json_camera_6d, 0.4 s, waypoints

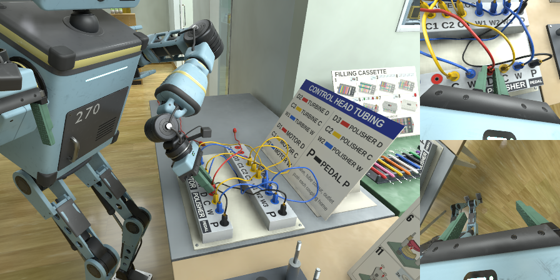R -301 22 411, 0 88 47, -37 43 -82, 110. L -1 126 743, 58 75 32, -11 47 -88, 14. Base. Camera 525, 1 -88 -47
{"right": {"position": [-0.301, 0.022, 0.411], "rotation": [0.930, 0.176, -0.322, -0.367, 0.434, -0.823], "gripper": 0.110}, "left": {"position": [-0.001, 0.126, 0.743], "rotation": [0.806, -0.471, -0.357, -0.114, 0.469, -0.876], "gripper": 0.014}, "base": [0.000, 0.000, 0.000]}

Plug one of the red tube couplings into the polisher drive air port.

{"right": {"position": [-0.301, 0.022, 0.411], "rotation": [0.930, 0.176, -0.322, -0.367, 0.434, -0.823], "gripper": 0.110}, "left": {"position": [-0.004, 0.139, 0.752], "rotation": [0.826, -0.443, -0.348, -0.114, 0.473, -0.874], "gripper": 0.000}, "base": [0.000, 0.000, 0.000]}
